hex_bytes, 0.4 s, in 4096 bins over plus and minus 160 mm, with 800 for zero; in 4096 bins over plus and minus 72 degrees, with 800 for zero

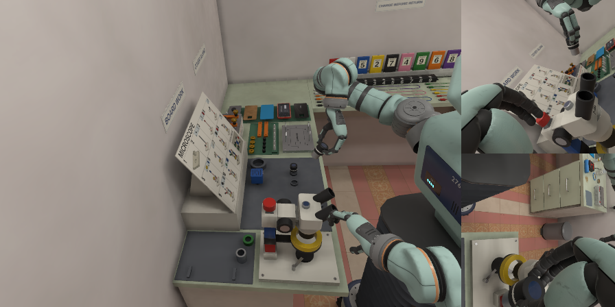R 209 533 672, -48 87 11, 35 30 -89, 24, tips 13 21 104, 18 57 105, 3 57 105. L 183 556 382, -22 88 41, 40 47 -79, 54, tips 12 -6 105, 17 -73 105, 3 -73 105. Base. Camera 1681, -8 62 78, 99 12 0

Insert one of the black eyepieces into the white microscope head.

6CBC206FC8747257A0E1C8008008008008008008008008007FB8097FD80080080053E800800800800800800800800800800800800
